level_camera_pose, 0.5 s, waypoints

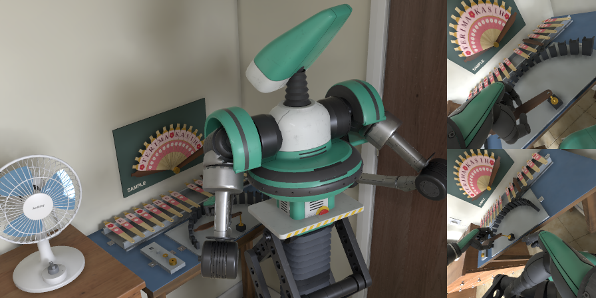R 176 907 1464, -79 23 -57, -40 52 75, 96, tips 15 -12 123, 21 106 124, 4 106 125, -13 107 122, -28 104 102. L -59 949 1455, 4 100 1, 52 -1 -85, 9, tips 18 -29 107, 18 -63 108, 7 -43 69, -10 -41 61, -21 -40 55. Base. Camera 1015, -2 42 91, 100 6 0
R544727616421523443460552575096t500500500i500500500m500500500r500500500l500500500 L485737614504600501552499415009t500500500i500500500m500500500r500500500l500500500 B500500500

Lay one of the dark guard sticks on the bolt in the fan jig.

R544727616422523443460553575096 L485739613504600501552499415005t500498499i501504498r500501500
